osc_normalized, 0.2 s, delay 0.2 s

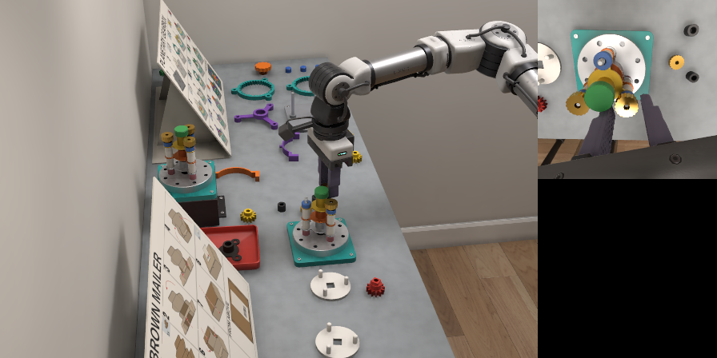R 654 -255 924, 0 0 -100, 23 -97 0, 32. Base. Camera 900 930 1740, -9 -83 -55, -99 12 -3

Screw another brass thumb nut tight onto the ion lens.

[0.009, -0.007, 0.001, 0.001, 0.000, 0.659, 0.30, 0.000, 0.000, 0.000]
